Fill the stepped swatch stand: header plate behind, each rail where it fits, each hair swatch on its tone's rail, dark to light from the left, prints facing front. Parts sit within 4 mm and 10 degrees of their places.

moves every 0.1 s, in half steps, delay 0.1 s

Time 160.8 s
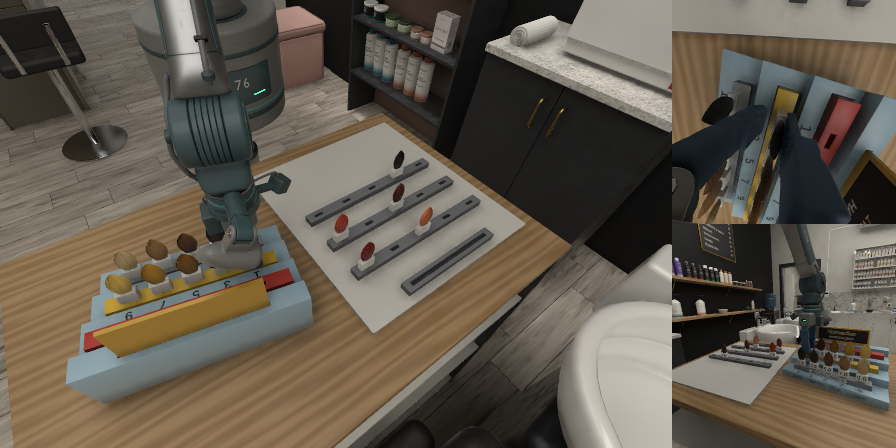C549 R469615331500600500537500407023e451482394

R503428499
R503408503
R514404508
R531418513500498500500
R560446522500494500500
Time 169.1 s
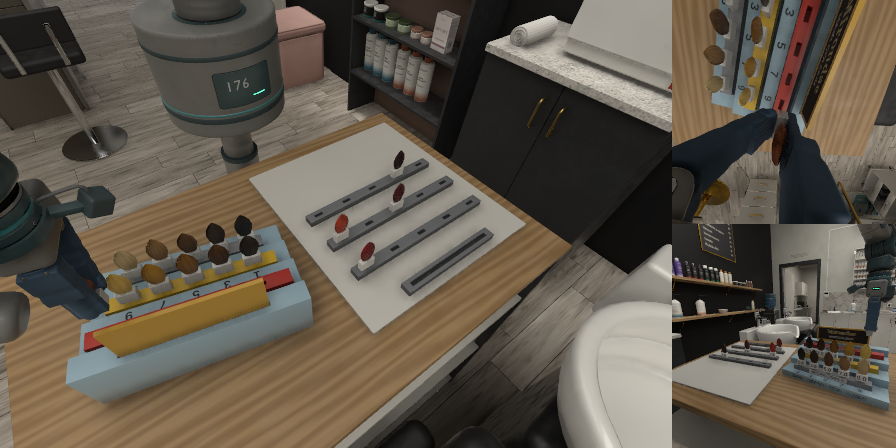C549 R430594298500600500537500407011e428493387

R502538505
R500514504
hold
hold
hold
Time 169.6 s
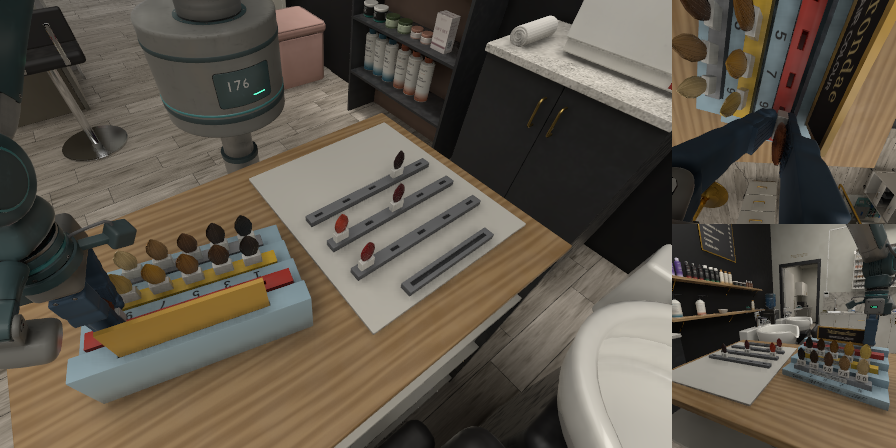C549 R430604298499600499538500407011e428498385

R500498504
hold
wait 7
R504496506
hold
hold
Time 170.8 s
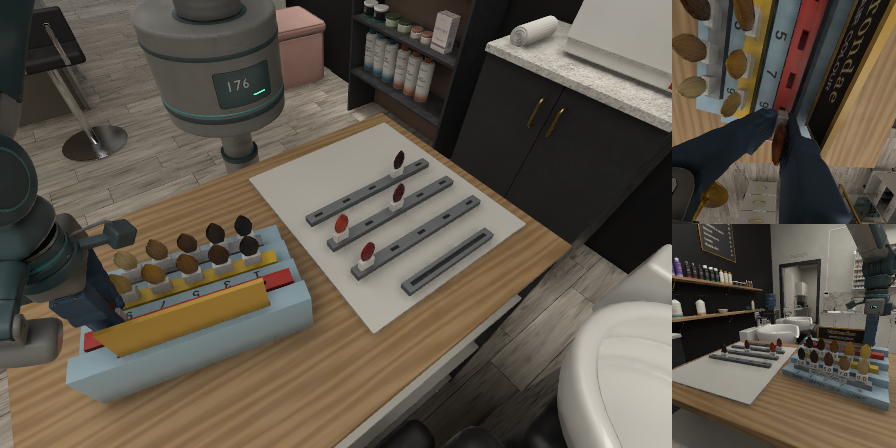C549 R430605299499600499538499407011e428498385

hold
hold
R500500504
R501504503500502500500
R501508503
R501508503
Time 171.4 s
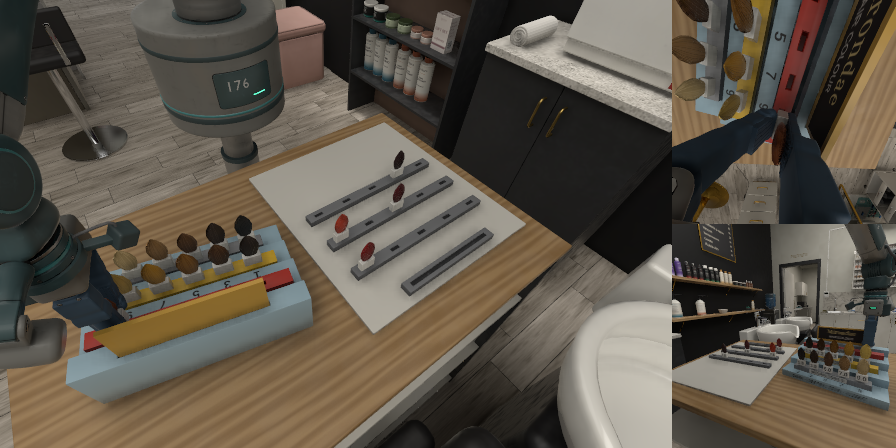C549 R430606299499600499537500407011e428498385

R500508504
R500506504
R500508504
R500508504
hold
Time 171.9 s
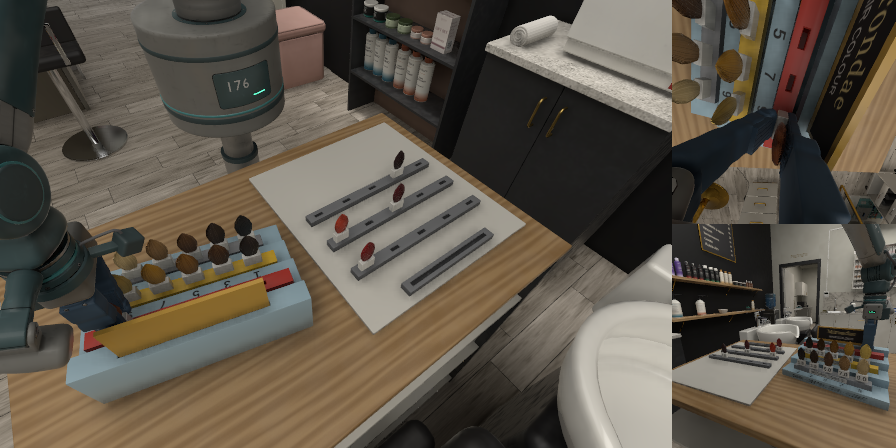C549 R430609299499600499537500407011e428500384

hold
R499496502
hold
hold
R501496503500500500512
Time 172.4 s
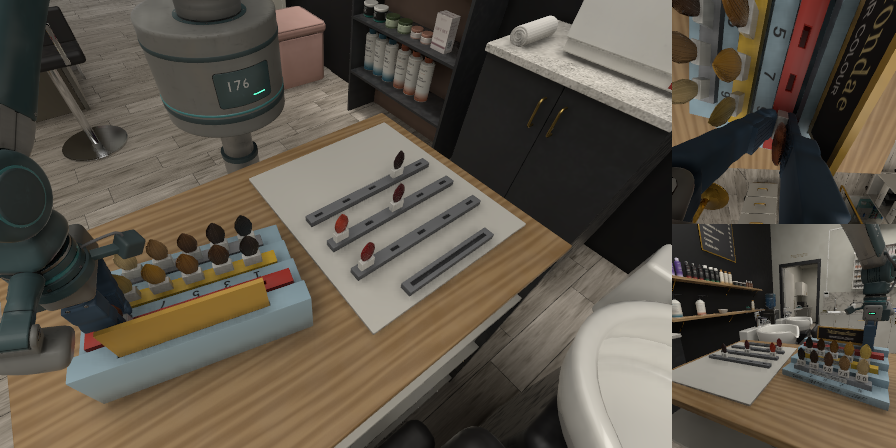C549 R430609299499600499537500407011e428501384

hold
hold
hold
hold
hold
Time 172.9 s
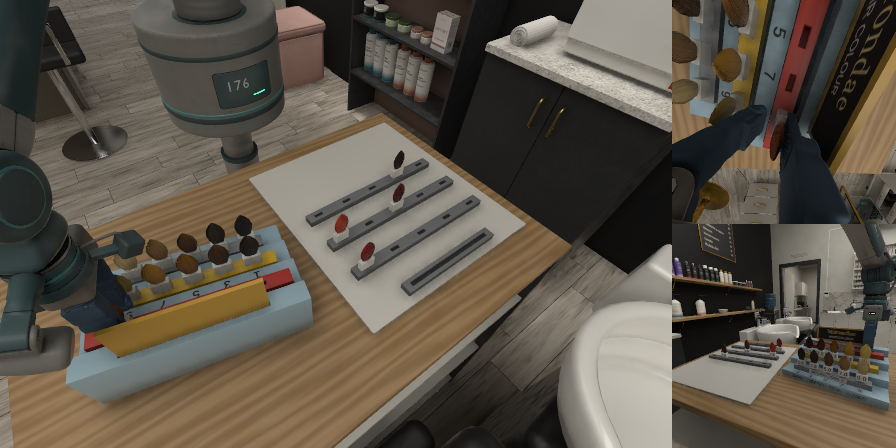C549 R430609299499600500537500407023e428501384

R502478501
R503456499
R503426499
R503408503
R513404512500498500500
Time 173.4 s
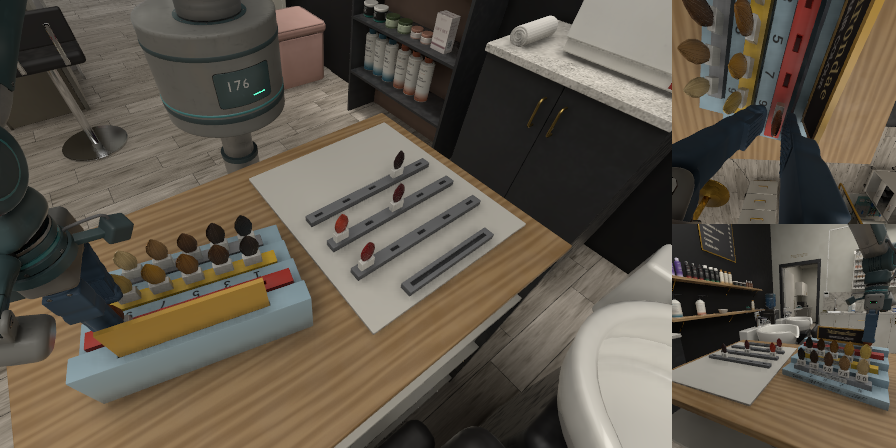C549 R431598298499600499537500407023e428497385

R527418524
R553446544500496500500
R575472559500492500500
R585496567500492500500
R586510565501492498500
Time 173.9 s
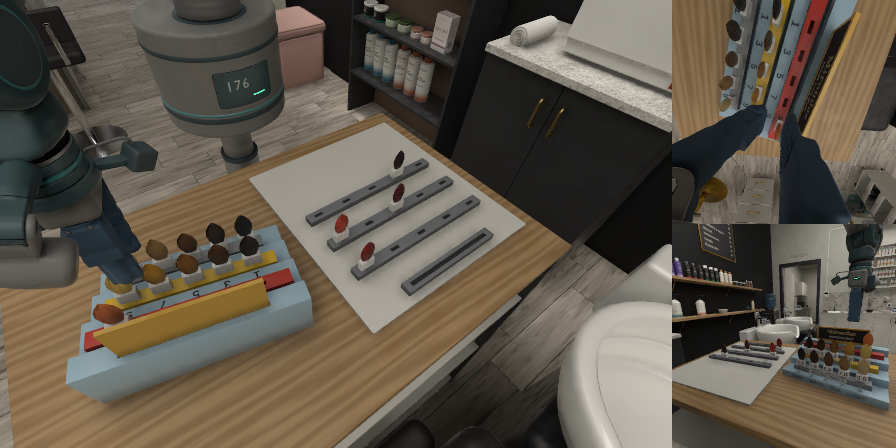C549 R443584308499600499541499409023e434479393

R584516563503492499500
R584516563502492501500
R586518564500494500500
R588518564501494498500
R584522563501492498500
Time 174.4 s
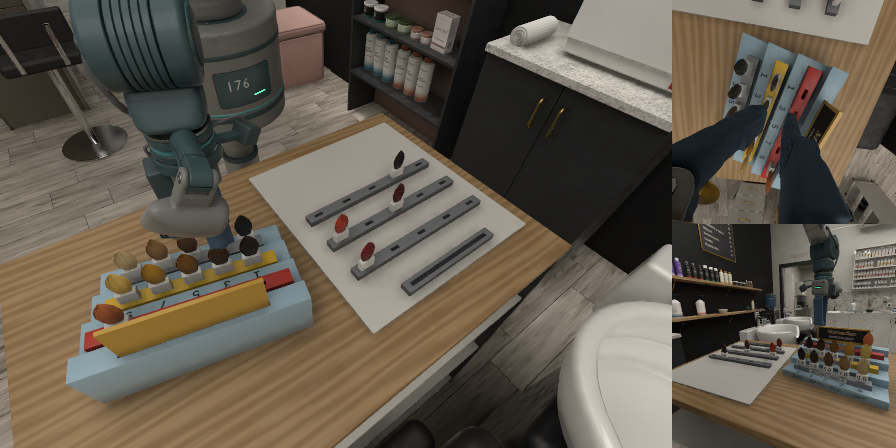C549 R466589324500600499547499412023e446471400

R583528562500492500500
R583532562500492500500
R583534560501494498500
R582536559501494498500
R580536559500492500500
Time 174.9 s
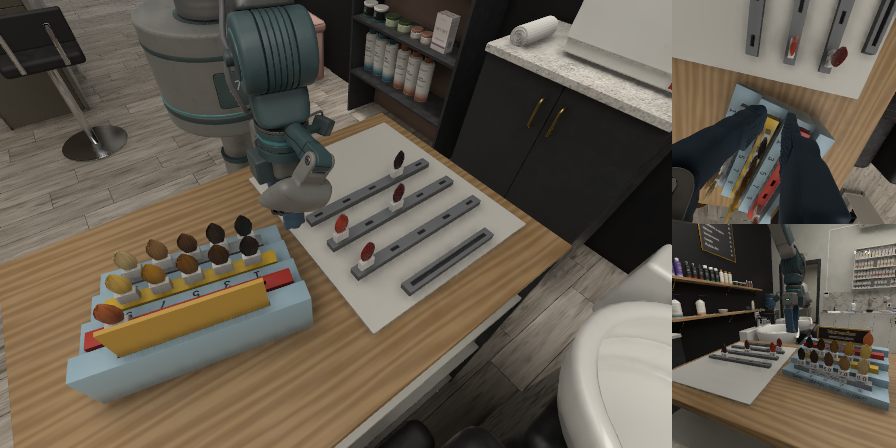C549 R489598340500600499552499415023e459469405

R578532558500492500500
R571530553501494498500
R552522541501496498500
R532512526
R514504512
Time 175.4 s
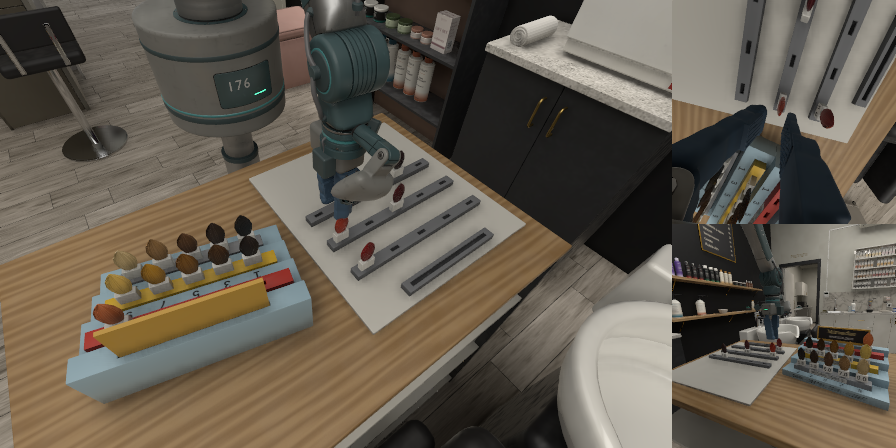C549 R507606353500600499557499418023e471473409

hold
hold
hold
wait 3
R497498501
hold
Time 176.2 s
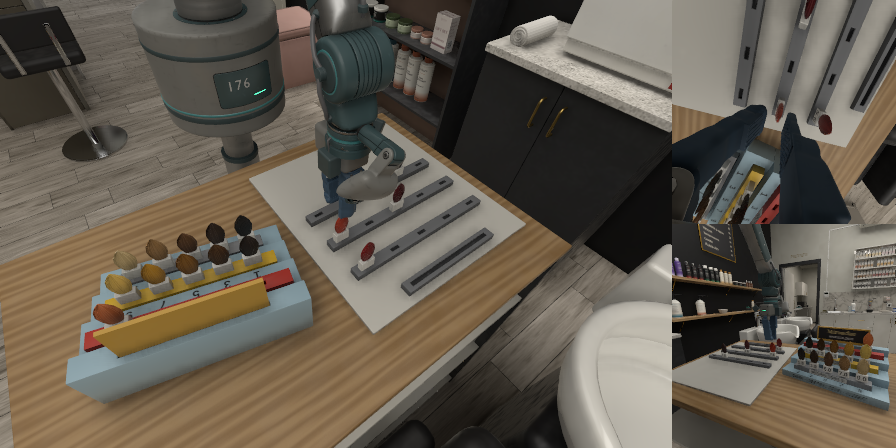C549 R508607353500600499557499418023e472473409

hold
hold
R498510499
R499524497
R499542497
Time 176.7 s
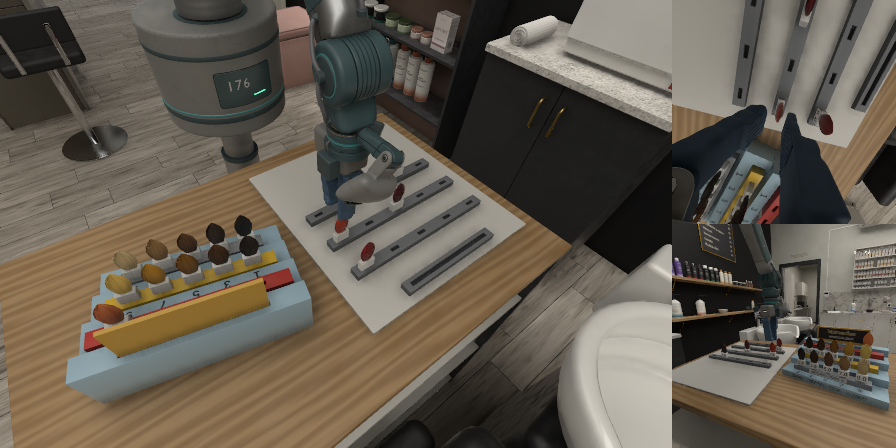C549 R507609353500600499557499418023e472474408

R500554500
R498562504
R498558504
R498544504498498499500
R499530502
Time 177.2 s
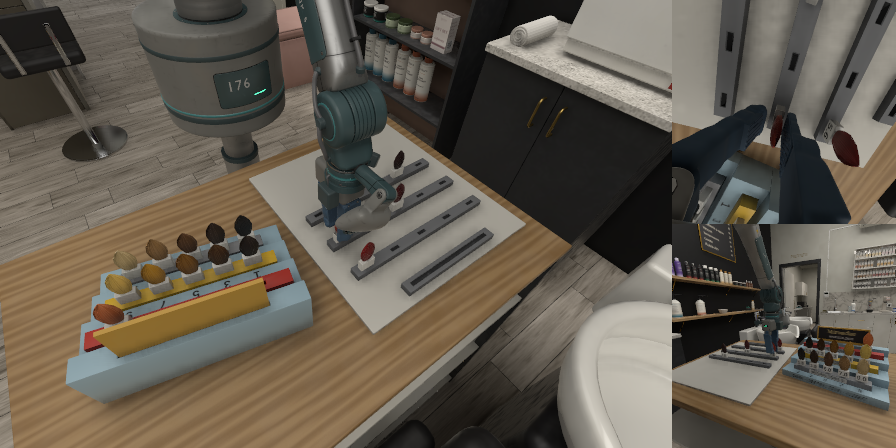C549 R508624353500600500557500418023e475484404

R498514506
R496502505
R496498505
hold
hold
